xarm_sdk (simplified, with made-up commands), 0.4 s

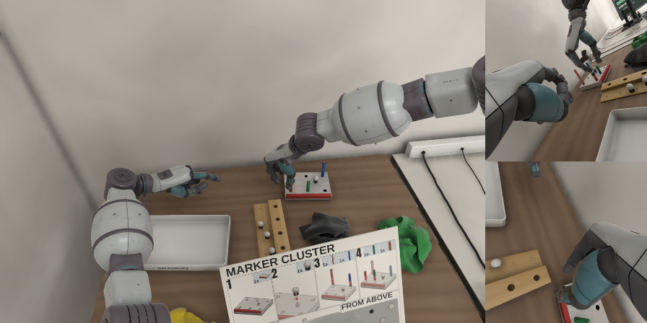R 794 -29 111, -11 -10 -99, 84 52 -15, 14, tips 21 34 153, 23 82 155, 8 54 93. L 823 250 119, 16 -47 -87, -27 83 -49, 0, tips 44 -96 117, 40 -136 150, 8 -50 80. Base. Camera 28 240 931, 73 -14 -66, -24 -97 -6
right.set_servo_cartesian([793.6, -29.4, 111.0, -171.3, 1.5, 121.8])
right.set_gripper_position(99)
right.move_thumb(20.8, 34.0, 153.1)
right.move_index(23.2, 82.3, 154.7)
right.move_middle(8.3, 54.3, 92.7)
left.set_servo_cartesian([823.1, 249.7, 119.3, -150.5, 0.0, -161.7])
left.set_gripper_position(0)
left.move_thumb(44.1, -95.5, 117.1)
left.move_index(39.8, -136.4, 149.5)
left.move_middle(7.7, -50.0, 80.1)
base.move(0.0, 0.0, 0.0)

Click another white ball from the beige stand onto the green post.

right.set_servo_cartesian([753.7, 21.8, 105.2, -171.5, 1.1, 123.1])
right.set_gripper_position(101)
right.move_thumb(21.0, 34.0, 153.2)
right.move_index(23.0, 82.9, 154.6)
right.move_middle(8.3, 54.3, 92.5)
left.set_servo_cartesian([823.9, 249.7, 120.8, -150.4, 0.1, -161.7])
left.move_thumb(44.0, -95.4, 117.1)
left.move_index(39.7, -136.2, 149.6)
left.move_middle(7.7, -50.0, 80.0)
base.move(0.1, 0.0, 0.0)
